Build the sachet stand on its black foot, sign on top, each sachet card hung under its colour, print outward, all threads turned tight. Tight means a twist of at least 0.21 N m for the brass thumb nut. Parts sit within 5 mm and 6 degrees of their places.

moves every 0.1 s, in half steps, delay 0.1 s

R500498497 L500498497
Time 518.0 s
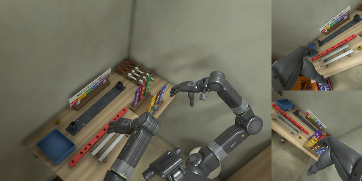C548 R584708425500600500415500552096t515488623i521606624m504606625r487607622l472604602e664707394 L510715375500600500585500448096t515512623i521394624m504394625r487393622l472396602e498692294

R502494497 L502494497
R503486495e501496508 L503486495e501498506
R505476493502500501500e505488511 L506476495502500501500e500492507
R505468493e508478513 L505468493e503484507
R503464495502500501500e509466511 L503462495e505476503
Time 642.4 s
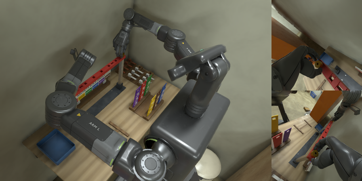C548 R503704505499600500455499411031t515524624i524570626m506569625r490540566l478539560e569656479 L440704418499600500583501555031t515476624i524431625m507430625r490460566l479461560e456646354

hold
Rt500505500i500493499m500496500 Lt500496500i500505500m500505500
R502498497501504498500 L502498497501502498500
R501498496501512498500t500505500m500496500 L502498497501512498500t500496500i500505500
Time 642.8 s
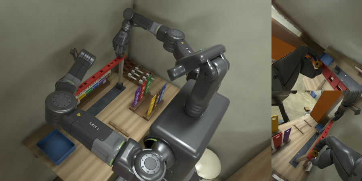C548 R503704505499600500455500410026t515526624i524567626m506568625r490540566l478539560e569656479 L440704418499600500583501555027t515475624i524433625m507432625r490460566l479461560e456646354

R501498496501526498500t500501500i499499500m500501500 L501498496501526498500t501500500i499500500m499500500
R501498496500560500500t501508498i499496499m500498499r500500499l501500499 L499498494500560500500t501493498i499502499m500503499r500500498l500499499e479484456
R502498497502594501500t502515496i498493498m500495498r500500497l501500497 L501498496500594500500t501490497i499504498m500504498r500500497l500500497
R504498495502610501500t503519494i498490497m500492497e626494514 L502496494500608500500t500493498i500503499m500503499l501500497
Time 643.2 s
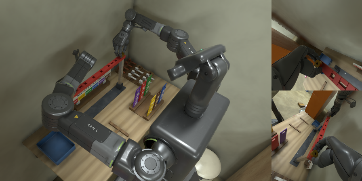C548 R503704505501600501431501427022t514528624i524565626m506565624r490540566l479539559e583657481 L440705418500600500596500528022t516472624i523435625m506434625r490459566l479461559e451644345

R502496494502610501500i498489497r500500497 L502496494501608498500t499491498i500504499m500504498r500500497l501500497e469492410
R499496494500600503500t504518494i498487496m500494498r500500497l501501497 L498496496501598498500t499489497i499506499m500505498r500500497l501500497
R498496496500590503500t504517495 L497496498503590500500t500487497m500506498
R497496498500584503500r500500497 L497496498503584500500t500486496i499507498m500507498r500500497l500500498e486508433
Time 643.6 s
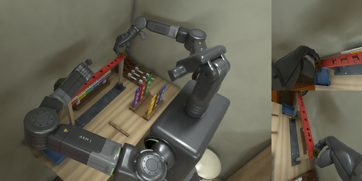C548 R503704505501600501400501492019t514530624i524565625m506563624r490540562l479540555e600654481 L440704418501600499591499458021t516471624i523436625m506435625r490460562l480461555e445644328

R500496497502584501500r500501497l500500498 L500496497502584501500t500484495i499508497m499508497r500500497l500500498
R501496496502586501500t504516496i498488497m500496499l500500498 L500498497500584500500l500500498e495496451
R500496497500584500500t505517495m499495498r500501497l500500498 L500498497501582498500t500482495i499510498m500509497r500499497l500499498
R500496497500582500500t505516495l500501498 L497496498501580498500
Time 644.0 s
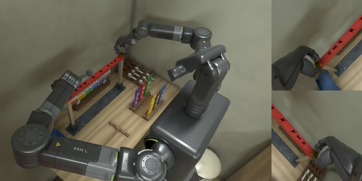C548 R503704505501600501412500548019t514530624i524565626m506563624r490541559l479540553e602651481 L440705418500600499551499414020t516471624i524436625m505435624r491460559l479461553e444644318

R498496499500580500500t505515496i498489497m500496499r500501498 L497496498503578500500
R498496499502580501500t504514496m500497499 L497498498503578500500
R500498497501582498500t504513496i498490497m500498499r500501499l500501499 L498498499500580500500t500484495i498508497r499499499l500499499
R502498497501582498500t503512497i499491497r499501499 L500496500500582500500t500485495m499508497e501570531
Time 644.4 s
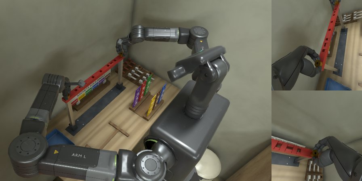C548 R503704505500600500451500587019t515530624i524565626m506562624r490542557l478541551e594651482 L440704418501600500500500400020t516471624i524437626m507435625r491459557l479460552e443651317

R501498498501586498500t503511497i499490497m500498499 L501498498500586500500t500486496i499507498m499507498r499499499
R501498498500598500500 L500498497500596500500i499507498r500498499l500499500
R502498497500608500500t504512497i498490497r500501500e399498483 L500498497502608501500t500484495i499508497m500507497
R502498497500614497500 L501498498503614500500t500485495
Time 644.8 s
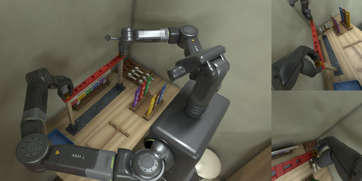C548 R503704505500600500512500599019t514529624i525565626m506562624r490542556l478542551e578651481 L439704418500600499441500419020t516471624i524436625m506435625r490457556l478458551e445660330

R502498497500604497500e404490471 L504498498502604501500
R501498496500566497500 L504496498500566500500
R502496497500526500500 L502496497499526502500t500482495i499509498m500508497
hold
